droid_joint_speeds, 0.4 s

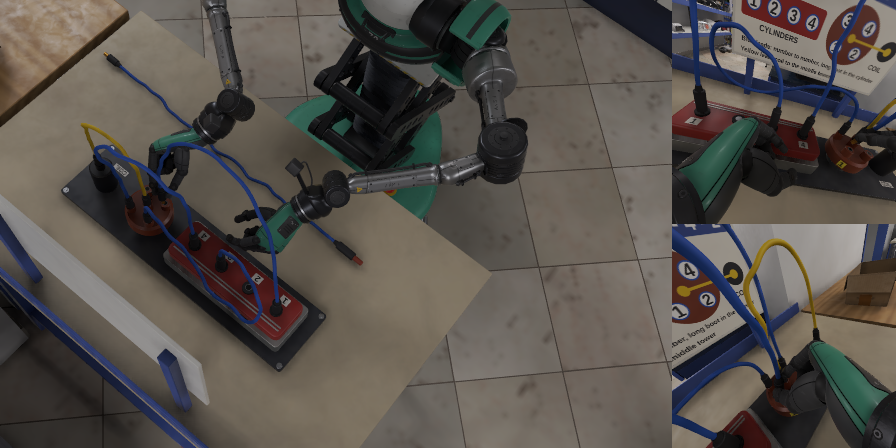R joints 129 17 -115 76 57 -69 152, 755 -69 136, 69 32 -65, 42 -91 0, 3, tips 15 34 125, 16 59 127, 7 45 62, -10 44 55, -22 42 50. L joints 120 45 -109 91 65 -26 107, 708 79 86, 26 -76 -60, -94 -33 0, 15, tips 15 -26 124, 15 -68 126, 7 -44 74, -10 -40 66, -21 -39 60. Torso joints 154. Base. Camera 1178 515 1559, -38 -18 -91, -61 78 10

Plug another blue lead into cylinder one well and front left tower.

[-0.01, -0.13, 0.00, -0.17, 0.14, -0.13, -0.30, 1.00, 0.000, 0.000, 0.000, 0.000, 0.000, 0.000, 0.000, 0.000, 0.000, 0.000, 0.000, 0.000, 0.000, 0.000, 0.000, 0.00, 0.00, 0.00, 0.00, 0.00, 0.00, 0.00, 0.85, 0.000, 0.000, 0.000, 0.000, 0.000, 0.000, 0.000, 0.000, 0.000, 0.000, 0.000, 0.000, 0.000, 0.000, 0.000, 0.000, 0.000, 0.000, 0.000]
